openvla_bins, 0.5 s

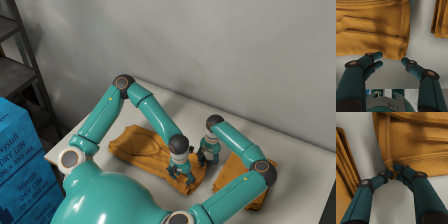R 165 216 1632, -7 73 68, -80 -45 39, 0, tips 0 -5 145, 12 10 147, -12 12 145. L 55 264 1524, 7 64 76, 78 44 -44, 40, tips 0 29 145, 12 -28 147, -12 -28 147. Camera 1327, -5 -72 -70

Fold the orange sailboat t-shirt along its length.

128 128 128 128 128 128 0 128 128 128 128 128 128 128 128 128 130 130 128 128 125 125 82 128 128 128 128 128 128 128 128 128
